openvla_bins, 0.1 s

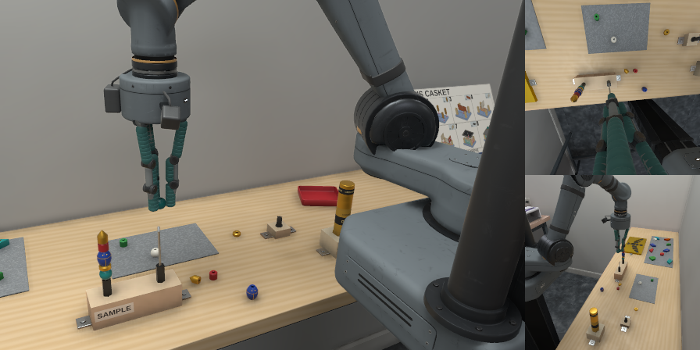R -166 38 726, -6 92 38, 39 -33 86, 18. Camera 1393, 6 -92 -39

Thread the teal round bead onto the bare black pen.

127 131 129 128 128 128 28
